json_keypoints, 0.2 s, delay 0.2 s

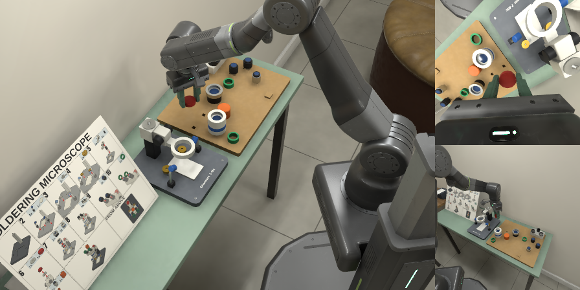R 392 455 145, 0 0 -100, -39 92 0, 37. Base. Camera -688 505 1236, 63 -8 -77, -13 -99 -1
{"arm": {"points": [392.1, 454.9, 265.3, 403.3, 428.6, 145.4, 381.4, 480.8, 145.2]}, "base": [0.0, 0.0, 0.000]}

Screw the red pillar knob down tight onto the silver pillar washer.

{"arm": {"points": [345.2, 539.0, 294.5, 362.0, 522.6, 174.5, 329.1, 556.0, 174.5]}, "base": [-0.1, 0.0, 0.000]}
